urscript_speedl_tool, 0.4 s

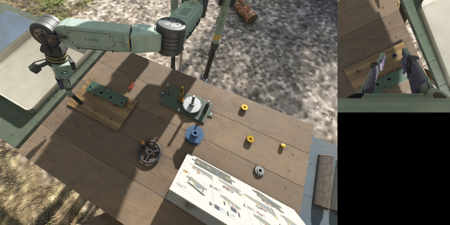R -433 546 360, -29 93 -22, -60 0 80, 40. Base. Camera 1496, -2 91 41, 100 2 0

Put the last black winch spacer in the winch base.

speedl(in_tool([0.002, 0.009, 0.021, -0.01, 0.00, 0.02]), a=5)
rq_move(169)
set_base([0.000, 0.000, 0.000])
